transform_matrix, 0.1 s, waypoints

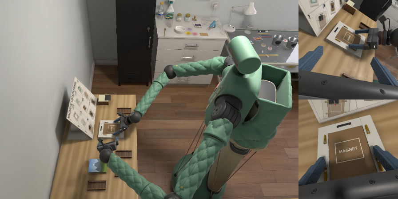R 796 216 36, 70 27 -66, 36 -93 0, 110. L 745 416 166, 36 -77 -53, -81 -54 23, 110. Camera 264 1205 1609, 18 -65 -74, -94 -34 7
right matrix: 0.618 0.364 0.697 0.796 0.241 -0.931 0.273 0.216 0.749 -0.001 -0.663 0.036; gripper: 0.110
left matrix: 0.460 -0.811 0.362 0.745 -0.349 -0.540 -0.766 0.416 0.816 0.226 -0.531 0.166; gripper: 0.110

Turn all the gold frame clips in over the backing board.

right matrix: 0.620 0.363 0.695 0.790 0.230 -0.932 0.281 0.203 0.750 -0.014 -0.661 0.056; gripper: 0.104
left matrix: 0.459 -0.811 0.362 0.745 -0.349 -0.539 -0.767 0.416 0.817 0.226 -0.530 0.166; gripper: 0.104
